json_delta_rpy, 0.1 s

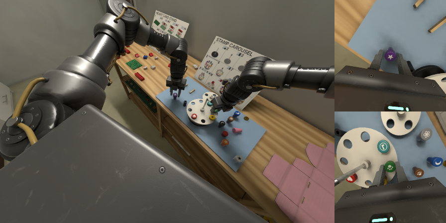R 548 3 93, 14 14 -98, 70 -71 0, 29. L 561 264 54, 0 0 -100, 26 -97 0, 39. Camera 110 38 597, 47 30 -83, 54 -84 0

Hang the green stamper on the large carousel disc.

{"right": {"position": {"x": 0.3, "y": -0.1, "z": -0.5}, "grip": 0.40}, "left": {"position": {"x": -0.4, "y": -0.4, "z": -0.3}, "grip": 0.24}}
